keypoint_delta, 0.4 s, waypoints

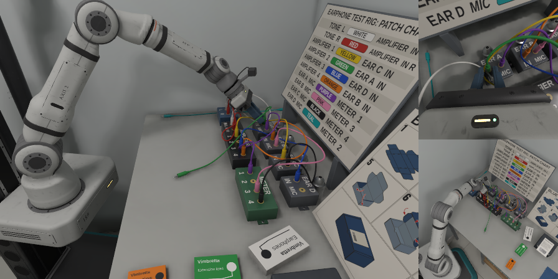R 172 420 810, 68 72 -15, -21 -1 -98, 20. Camera 1281, -1 53 85, 100 1 0

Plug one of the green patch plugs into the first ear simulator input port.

R439446513501500500501500500
